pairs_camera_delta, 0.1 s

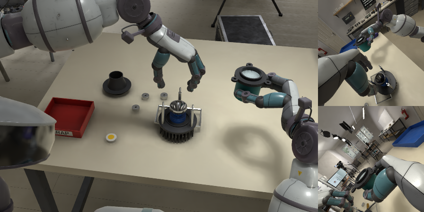R 241 -50 902, -76 -26 60, 63 -51 58, 58, tips 25 18 153, 29 96 154, 5 96 154. L 48 -63 944, 0 75 66, -100 -6 6, 61, tips 21 -17 153, 30 -99 155, 6 -99 154. Base. Camera 746, 0 -75 -66

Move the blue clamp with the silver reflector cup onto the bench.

R: position x=+0 y=+0 z=+0 rotation rx=+0.0 ry=-0.1 rz=-0.1 grip=-15 thumb thumb_x=+2 thumb_y=+42 thumb_z=-11 index index_x=+0 index_y=-27 index_z=-6 middle middle_x=+1 middle_y=-14 middle_z=-4 | L: position x=+8 y=+11 z=-6 rotation rx=-0.1 ry=-0.1 rz=-0.3 grip=-7 thumb thumb_x=+0 thumb_y=-3 thumb_z=+0 index index_x=+0 index_y=+2 index_z=+0 middle middle_x=+0 middle_y=+2 middle_z=+0 | base forward=+0 left=+0 turn_left=+0.0
